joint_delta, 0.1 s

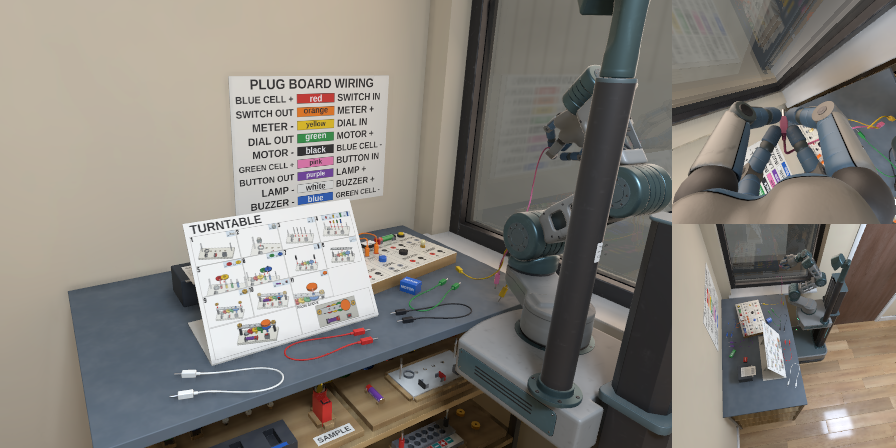R joints 32 -23 -60 109 75 72 171, 293 -257 392, 63 -41 -66, 5 87 -50, 17, tips 0 -18 158, 18 0 157, 0 18 157, -18 0 157. Torso joints 562. Base. Camera -468 866 610, 81 -49 -33, -51 -86 2

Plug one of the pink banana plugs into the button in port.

R515494499497501506492485i500500500m500484492r516500492 B500500500
